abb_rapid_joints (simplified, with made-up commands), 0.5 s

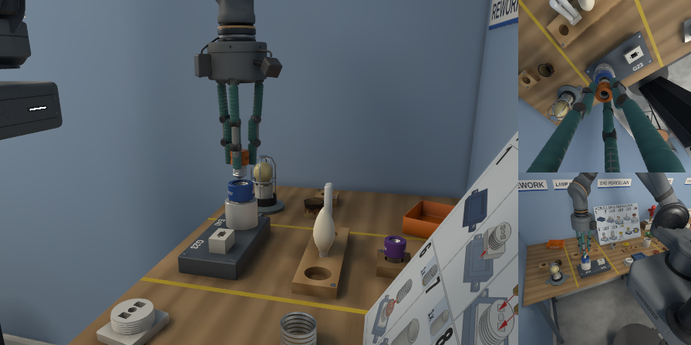R joints 9 -56 35 109 -11 43 -152, 456 239 159, -1 0 -100, 14 -99 0, 32. Torso joints 826. Camera 687 -436 326, -27 93 -26, 96 27 -2
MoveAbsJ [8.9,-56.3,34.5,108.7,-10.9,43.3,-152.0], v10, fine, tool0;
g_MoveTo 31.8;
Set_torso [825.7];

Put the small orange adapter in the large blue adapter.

MoveAbsJ [9.0,-56.5,36.1,108.8,-10.3,41.3,-151.3], v30, fine, tool0;
g_MoveTo 29.2;
